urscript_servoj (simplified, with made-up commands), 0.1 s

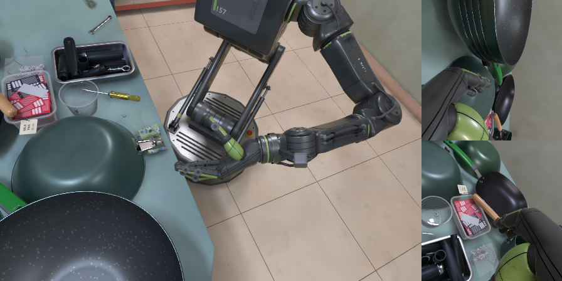R joints 36 122 -17 121 112 -61 20, 345 -404 320, 0 0 -100, 100 0 0, 96, tips 15 -12 123, 21 106 124, 4 106 125, -13 107 122, -28 104 102. L joints 59 58 -58 99 119 -26 90, 569 137 269, 16 -96 25, -74 5 67, 96, tips 15 12 123, 21 -106 124, 4 -106 125, -13 -107 122, -28 -104 102. Torso joints 275. Camera 849 244 750, -53 -15 -83, -48 86 16
right: servoj([0.6350, 2.1241, -0.2919, 2.1082, 1.9489, -1.0609, 0.3575])
right: rq_move(0)
right: set_thumb([0.015, -0.012, 0.123])
right: set_index([0.021, 0.106, 0.124])
right: set_middle([0.004, 0.106, 0.125])
right: set_ring([-0.013, 0.107, 0.122])
right: set_little([-0.028, 0.104, 0.102])
left: servoj([1.0368, 1.0100, -1.0160, 1.7294, 2.0705, -0.4610, 1.5722])
left: rq_move(0)
left: set_thumb([0.015, 0.012, 0.123])
left: set_index([0.021, -0.106, 0.124])
left: set_middle([0.004, -0.106, 0.125])
left: set_ring([-0.013, -0.107, 0.122])
left: set_little([-0.028, -0.104, 0.102])
set_torso([0.275])

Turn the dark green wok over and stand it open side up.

left: servoj([0.9885, 1.0274, -0.9984, 1.7370, 2.2278, -0.5410, 1.7142])
